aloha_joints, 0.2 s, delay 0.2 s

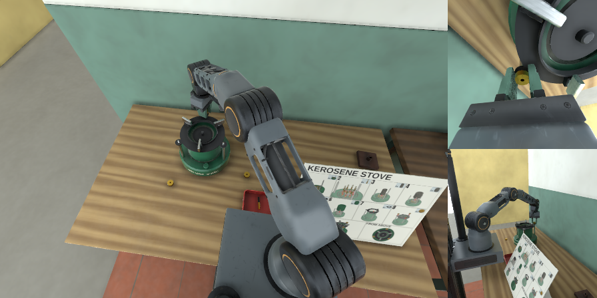R joints -35 60 56 0 64 145, 558 345 188, -1 0 -100, -94 35 0, 23. Torso joints 587. Base. Head 9 58. Camera 8 178 820, 52 8 -85, 16 -99 0
[-0.605, 1.055, 0.980, 0.000, 1.113, 2.535, 0.25, 0.587, 0.000, 0.000, 0.000, 0.160, 1.019]

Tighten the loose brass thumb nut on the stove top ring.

[-0.608, 1.056, 0.976, -0.006, 1.120, 2.750, 0.40, 0.587, 0.000, 0.000, 0.000, 0.160, 1.018]
